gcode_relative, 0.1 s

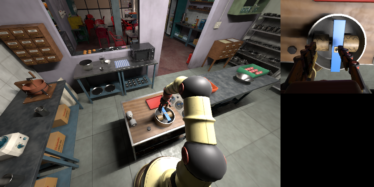R 608 -63 202, -1 0 -100, 38 -93 -1, 56. Base. Camera 59 189 1026, 69 -2 -72, -3 -100 0

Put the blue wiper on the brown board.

G91 G1 X7.1 Y-8.5 Z-3.3 A0.0 B0.0 C-0.9 S55.8
